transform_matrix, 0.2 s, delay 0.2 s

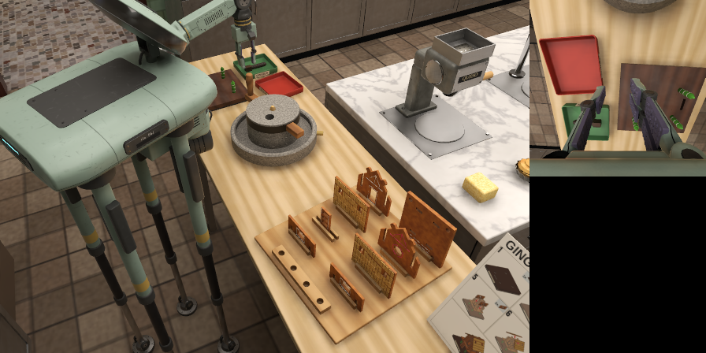R 712 229 162, -2 -7 -100, -94 35 -1, 40. Base. Camera -392 -930 1045, 51 51 -69, 67 -74 -5
matrix: -0.353 -0.936 -0.016 0.712 -0.933 0.353 -0.067 0.229 0.068 -0.009 -0.998 0.162; gripper: 0.040
base: 0.000 0.000 0.000

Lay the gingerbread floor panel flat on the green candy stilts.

matrix: -0.329 -0.943 -0.042 0.697 -0.933 0.331 -0.140 0.125 0.146 -0.007 -0.989 0.186
